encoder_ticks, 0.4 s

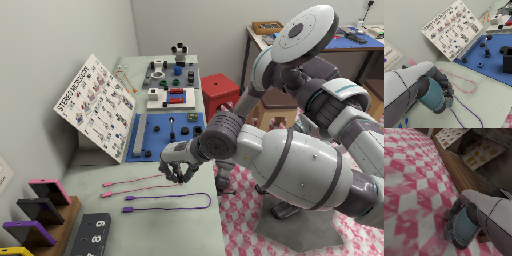R joints 50 25 -64 76 -8 -24 41, 495 -23 13, 0 -1 -100, 81 59 -1, 0, tips 24 46 133, 27 71 135, 9 55 85. L joints 157 64 -96 106 102 -65 4, 777 270 914, 0 0 -100, -78 63 0, 6, tips 21 -43 152, 34 -68 154, 9 -71 154. Torso joints 146. Base. Camera 881 694 1478, -24 -72 -65, -95 32 -1
2613,2337,1317,2913,1959,1770,2509,0,24,46,133,27,71,135,9,55,85,3834,2776,952,3250,3205,1314,2094,6,21,-43,152,34,-68,154,9,-71,154,146,0,0,2048

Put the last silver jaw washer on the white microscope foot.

2606,2353,1310,2938,1939,1738,2521,0,24,49,132,27,69,134,9,55,84,3834,2776,952,3250,3205,1314,2094,0,21,-59,147,32,-59,151,8,-61,148,147,0,0,2048
